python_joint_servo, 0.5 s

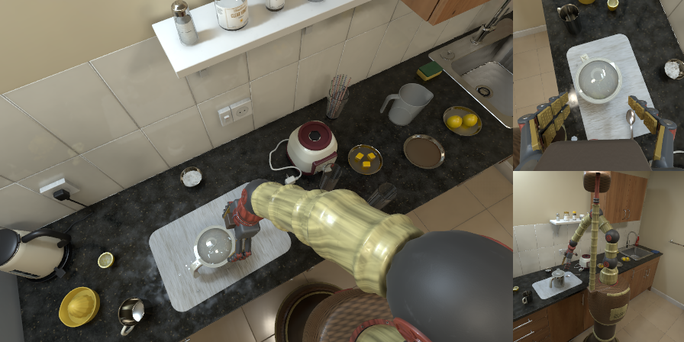R joints -27 1 37 107 42 32 -99, 426 314 226, -2 38 -92, 100 3 -1, 118. Torso joints 404. Base. Camera 226 237 1062, 42 -5 -90, -23 -97 -5
arm.servo_j([-0.475, 0.025, 0.639, 1.869, 0.724, 0.557, -1.733])
arm.gripper.move(0.118)
torso.move(0.404)
base.move(0.000, 0.000, 0.000)

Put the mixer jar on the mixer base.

arm.servo_j([-0.231, -0.031, 0.976, 1.753, 1.290, 0.781, -2.491])
arm.gripper.move(0.132)
